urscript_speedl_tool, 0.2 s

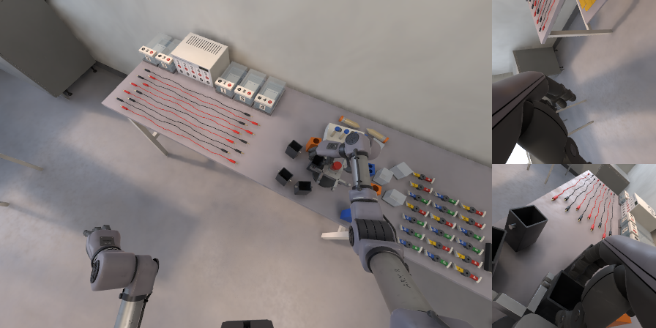R 330 813 335, 0 100 -1, -88 0 48, 41, tips 15 18 124, 23 75 125, 5 75 125, -12 43 55, -28 40 51. L -449 655 -41, -68 63 -36, 24 -27 -93, 96, tips 15 12 123, 26 -105 124, 5 -106 125, -16 -106 122, -40 -102 103. Base. Camera 917, 0 93 36, 100 0 0

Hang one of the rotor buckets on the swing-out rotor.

speedl(in_tool([0.000, 0.000, 0.000, 0.00, 0.00, 0.00]), a=5) # right
rq_move(140) # right
set_thumb([0.000, -0.034, 0.005]) # right
set_index([0.000, 0.023, 0.002]) # right
set_middle([0.000, 0.023, 0.005]) # right
set_ring([0.000, 0.000, 0.000]) # right
set_little([0.000, 0.000, 0.000]) # right
speedl(in_tool([0.000, 0.000, 0.000, 0.00, 0.00, 0.00]), a=5) # left
rq_move(0) # left
set_thumb([0.000, 0.000, 0.000]) # left
set_index([0.000, 0.000, 0.000]) # left
set_middle([0.000, 0.000, 0.000]) # left
set_ring([0.000, 0.000, 0.000]) # left
set_little([0.000, 0.000, 0.000]) # left
set_base([0.000, 0.000, 0.00])
